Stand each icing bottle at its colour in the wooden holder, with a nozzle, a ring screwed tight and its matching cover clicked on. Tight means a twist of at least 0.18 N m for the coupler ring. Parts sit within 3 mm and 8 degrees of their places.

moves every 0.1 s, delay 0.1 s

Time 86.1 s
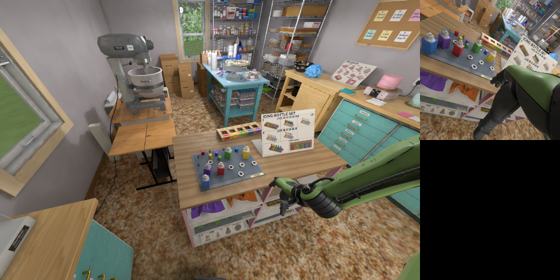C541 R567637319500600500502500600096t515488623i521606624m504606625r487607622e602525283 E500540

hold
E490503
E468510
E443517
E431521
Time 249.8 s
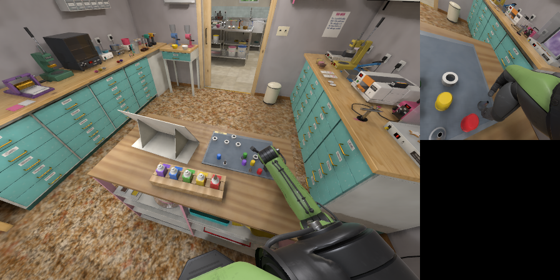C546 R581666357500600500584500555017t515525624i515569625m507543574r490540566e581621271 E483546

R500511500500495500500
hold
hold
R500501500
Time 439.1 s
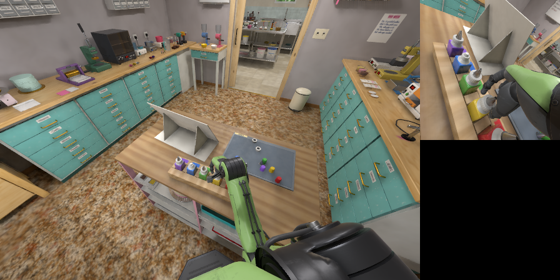C546 R508647337500600500475500597008t497530624i533562625m506544570r490541562e536637256 E483546

Rt511508500i494491498
Ri494492498
Rt512507499i493492497
Rt513507498i492493496
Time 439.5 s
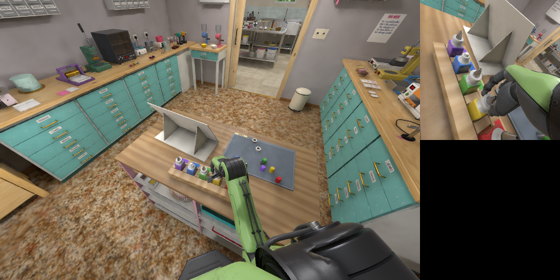C546 R508647337500600500475500597006t500531625i530560626m506544570r490541562e536637256 E483546

Rt514509497i491492496
Rt514510496i491492496
Rt513512497i492490497
Rt511514496
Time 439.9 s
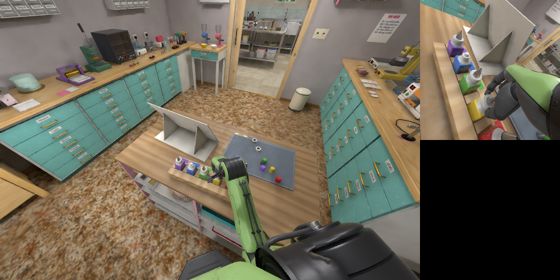C546 R508647337500600500475500597014t508525625i522565626m506544570r490541562e536637256 E483546

Rt509515496i498488497
Rt503499499i498502500
Rt501496500i499505500
Rt499495500
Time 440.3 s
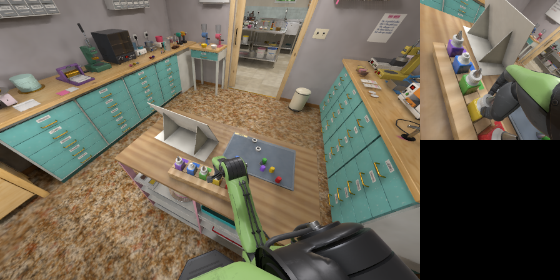C546 R508647337500600500475500597016t517525624i515567626m506544570r490541562e536637255 E483546

Rt493497500i506502500
R500500500t485502500i513498500
Rt481507500i517493500
Rt485510500i513491500
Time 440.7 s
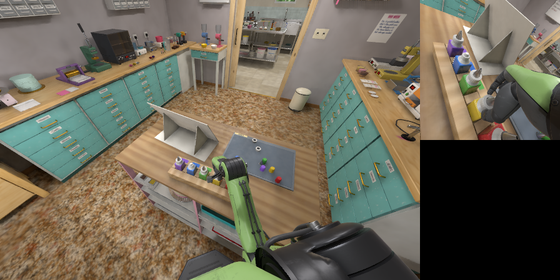C546 R508647337500600500475500597022t510521624i521571626m506544570r490541562e536637256 E483546

Rt495510500i505491499
Rt505512500i497489498
Rt511513499i493487497
Rt512508500i494491498
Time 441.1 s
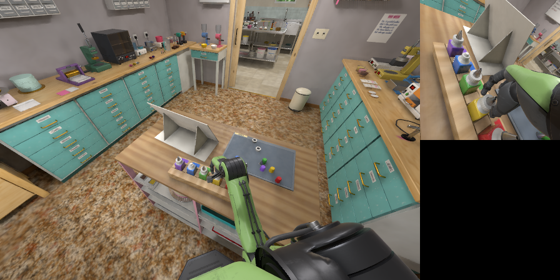C546 R508647337500600500475500597006t498531625i532560625m506544570r490541562e536637256 E483546

Rt511507499i494492497
Rt511507499i493492497
Rt512508498i492492496
Rt513509497i492492496
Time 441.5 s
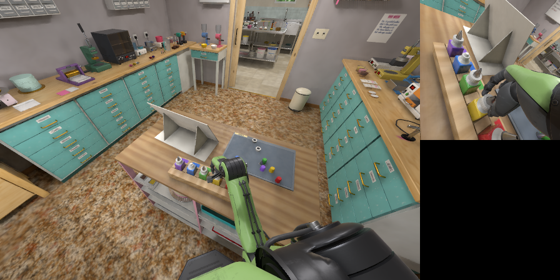C546 R508647337500600500475500597008t501530625i529561626m506544570r490541562e536637256 E483546

Rt514510497i492491496
R500500500t513512496i492490496
Rt512513496
Ri496488497
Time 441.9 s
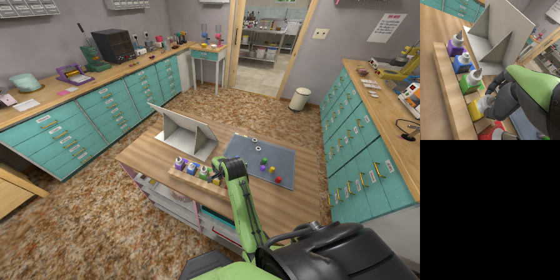C546 R508647337500600500474500597015t510525625i520565626m506544570r490541562e536637255 E483546

Rt504500499i497501500
Rt501497500i498504500
Rt500495500i499505500
Rt497497500i503503500
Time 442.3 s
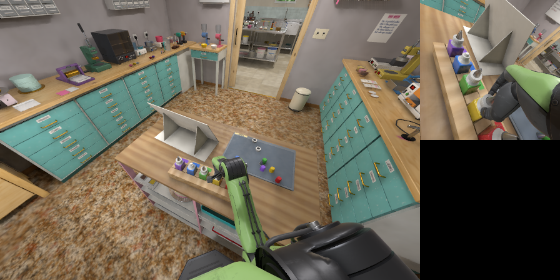C546 R508647337500600500474500597018t516523624i514569626m506544570r490541562e536637255 E483546

R500500500t489500500i510500500
Rt482505500i516495500
Rt482509500i516492500
Rt491510500i509491500
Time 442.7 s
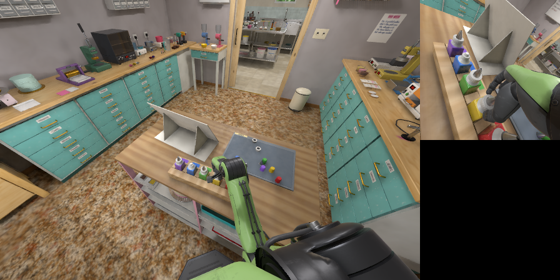C546 R508647337500600500475500597020t506522624i524570626m506544570r490541562e536637255 E483546

Rt501511499i500489498
Rt509513499i493487497
Rt510512499i492488497
Rt511507500i494491497
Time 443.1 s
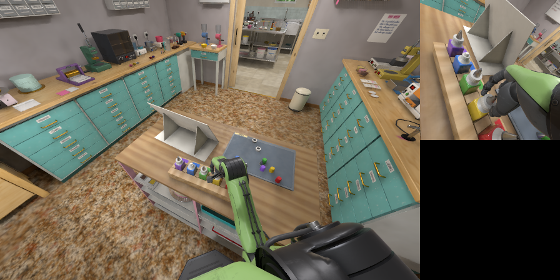C546 R508647337500600500475500597005t498532624i532560625m506544570r490541562e536637255 E483546

Rt512507500i494492497
Rt512507499i493492497
Rt513508498i492492496
Rt514509497i492492496
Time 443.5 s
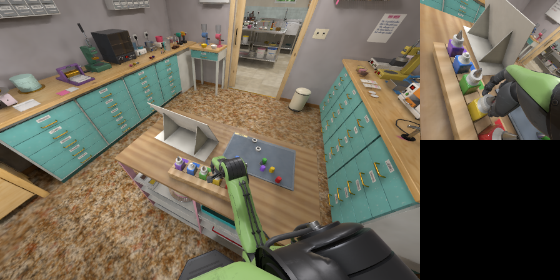C546 R508647337500600500475500597008t501529625i528561626m506544570r490541562e536637255 E483546

Rt514511497i492491496
Rt513512496i493490496
Rt511514496i495489497
hold
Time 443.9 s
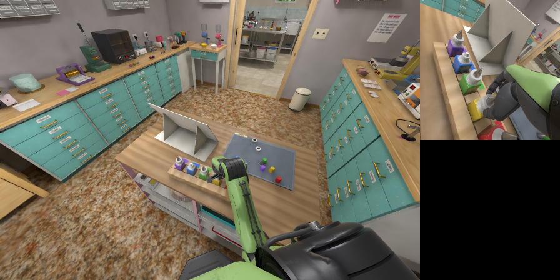C546 R508647337500600500474500597016t512525625i518566626m506544570r490541562e536637255 E483546

Rt502498499i498503500
Rt501495500i499505500
Rt498495500i500504500
R500500500t492498500i507502500
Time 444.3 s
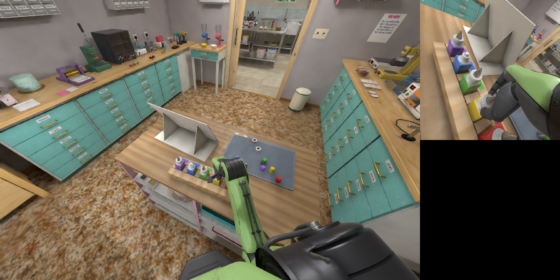C546 R508647337500600500474500597019t517523624i515569626m506544570r490541562e536637255 E483546

Rt484503500i514497500
Rt481508500i517492500
Rt487509500i512491500
Rt497511500i503490499
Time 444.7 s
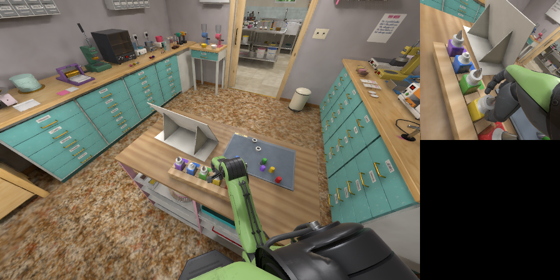C546 R508647337500600500475500597018t502523625i528568626m506544570r490541562e536637255 E483546

Rt506512499i495488497
Rt510513499i492487497
Rt511508500i494491498
Rt511507499i494492497
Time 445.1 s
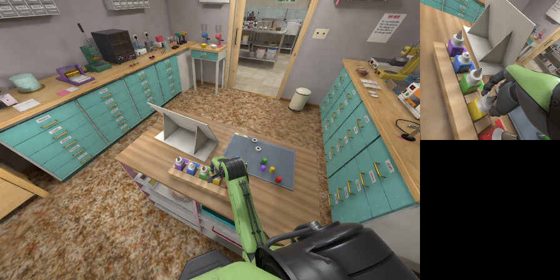C546 R508647337500600500475500597005t499532624i531560625m506544570r490541562e536637255 E483546

Rt512507499i494492496
Rt513508498i493492496
Rt513509497i492492496
Rt514510497i492491497
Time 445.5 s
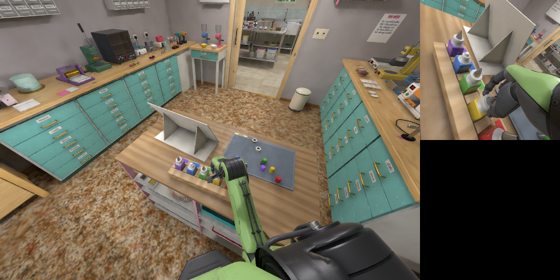C546 R508647337500600500475500597010t503528625i528562626m506544570r490541562e536637255 E483546

Rt513512496i492490496
Rt511513497i494489497
Rt509514496
Rt504500500i498502500
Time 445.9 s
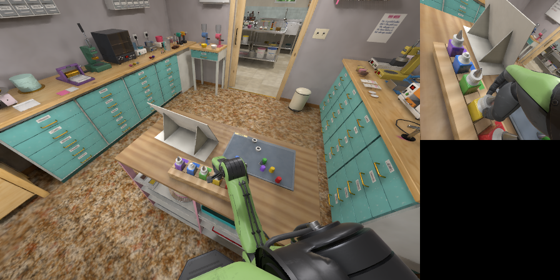C546 R508648337500600500474500597016t514524625i517566626m506544570r490541562e536637255 E483546

Rt502496500i499504500
Rt500496500i499505500
Rt495497500i504503500
Rt487501500i512499500
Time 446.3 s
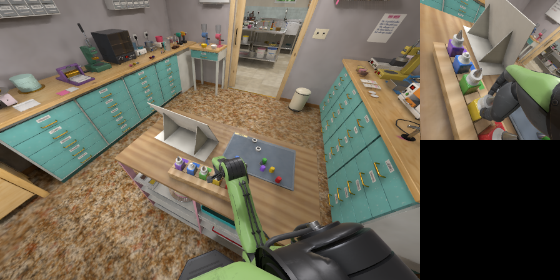C546 R508647337500600500475500597021t517522625i515570626m506544570r490541562e536637255 E483546

Rt482506500i517494500
Rt483509499i515492499
Rt492510499i506491499
Rt503511499i498489498
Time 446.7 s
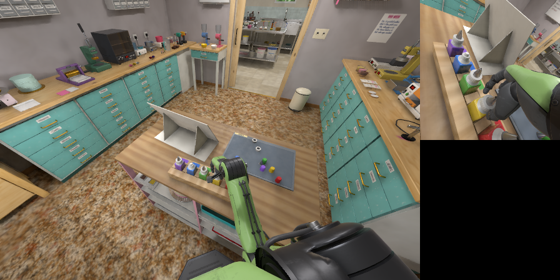C546 R508647337500600500475500597015t499525625i531566626m506544570r490541562e536637255 E483546

Rt510513499i493487497
Rt512508500i494490498
Ri494491498
Rt511507499i493492497
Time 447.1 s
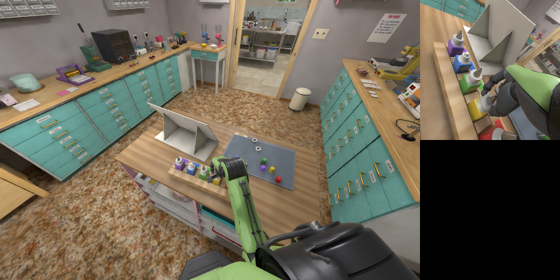C546 R508647337500600500475500597005t499532624i531560625m506544570r490541562e536637255 E483546

R500501500t511507498i492492496
Rt513508498i492492496
Rt514510497i492492496
Rt514511497i493491497
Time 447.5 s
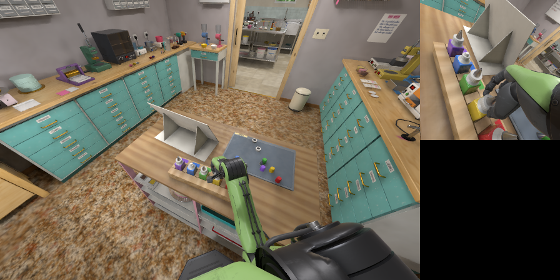C546 R508648337500600500475500597011t504527624i526562625m506544570r490541562e536637255 E483546

R500500500t513513497i493490497
hold
Rt505500500i496501500
Rt503498499i498503500
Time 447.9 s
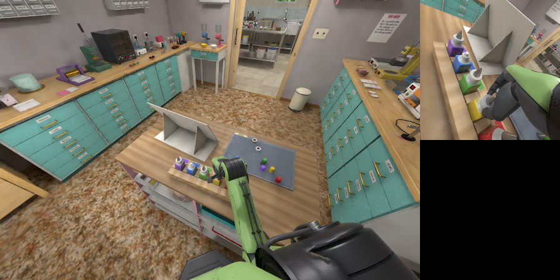C546 R508648337500600500475500597016t515525625i516566626m506544570r490541562e536637255 E483546

Rt502496499i499505500
Rt498497500i501503500
Rt490499500i508501500
Rt483504500i515496500
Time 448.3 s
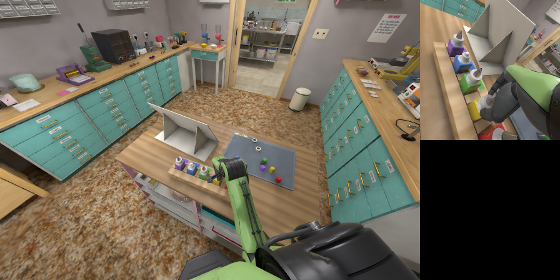C546 R508648337500600500475500597021t517521624i515571626m506544570r490541562e536637255 E483546

Rt482508500i517492500
R500500500t489509500i511491499
Rt499511500i502490499
Rt507513499i494488497
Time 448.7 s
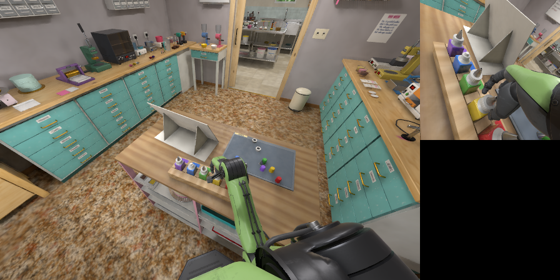C546 R508648337500600500475500597013t497527624i533564626m506544570r490541562e536637255 E483546

Rt510513499i492487497
Rt511507500i494491498
Ri494492497
Rt512507499i493492497
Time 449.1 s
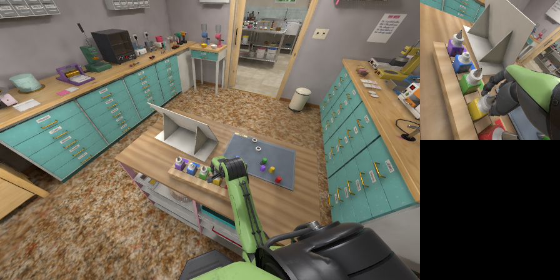C546 R508648337500600500475500597005t499532624i531559626m506544570r490541562e536637255 E483546

Rt513508498i492493496
Rt514509497i492493496
Rt515510497i492492496
Rt515511497i492490497
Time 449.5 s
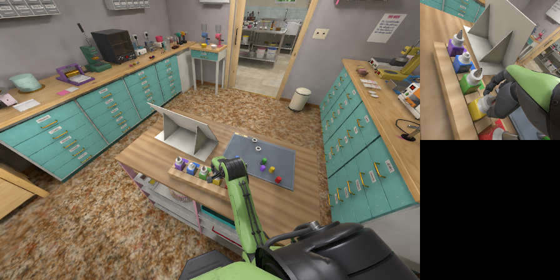C546 R508648337500600500474500597011t503528624i525563626m506544570r490541562e536637255 E483546

Rt515512497i494489497
hold
Rt509510498i498491498
Rt508502499i498499499
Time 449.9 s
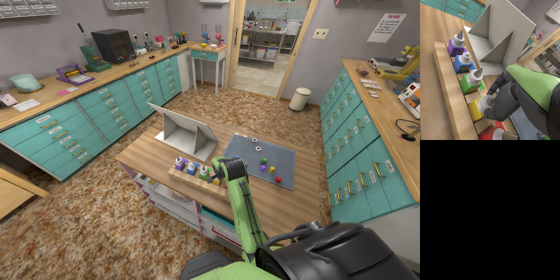C546 R508648337500600500474500597015t509525624i517566626m506544570r490541562e536637255 E483546

Rt508496500i497505500
Rt508496500i498505500
Rt502496500i499504500
hold
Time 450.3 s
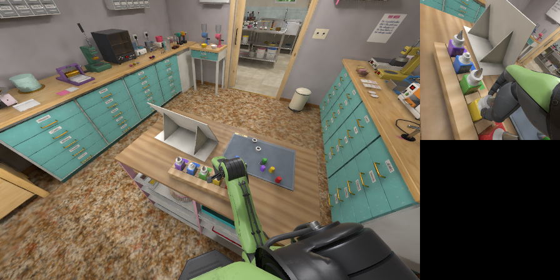C546 R508648337500600500474500597020t516522624i514570626m506544570r490541562e536637255 E483546

Rt498499500
Rt500501500
Rt500501500m500500502r500499502
Rt499501500r500499504
Ri501501499m500500502r500499504
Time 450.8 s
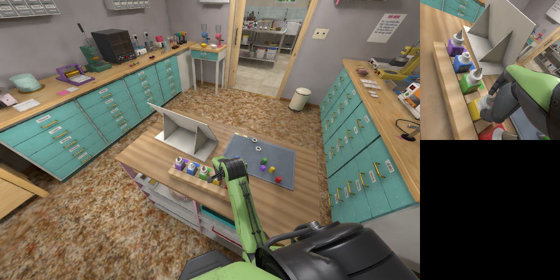C546 R508648337500600500475500597022t516521624i514572626m506544571r490541563e536637255 E483546

Rt499504500i501493499m500500503
Ri500494500
Rt500504500i500496500
Rt500499500i499500500m500500501
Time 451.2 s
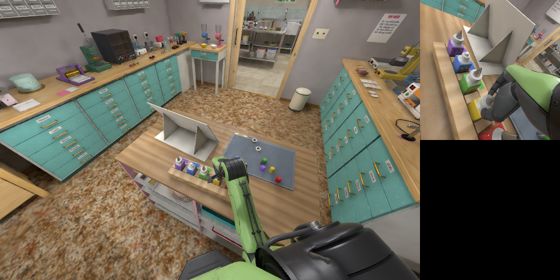C546 R508647337500600500475500597018t515523624i515569625m506544574r490540566e536637255 E483546

Rt500504500i501496499r500500499
Rt500508498i501491498m500500497r500500497
Rt501511498i502489498
Rt500509498i501492498m500500497r500500497
Rt500505499i500494499m500500497r500500497
Rt500504499i500495499m500500497
Rm500500497r500501497
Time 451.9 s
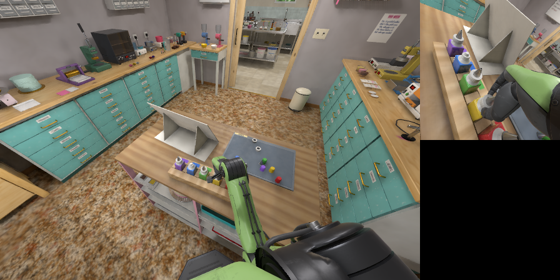C546 R508648337500600500475500597016t515525624i515568625m506544570r490540562e536637255 E483546

Rm500500497
Rr500501499
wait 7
Rt500508498i501492498m500500501r500500501
Rt500497500i500503500m500500502r500500502
Rt499495500i501505500m500500503r500500503
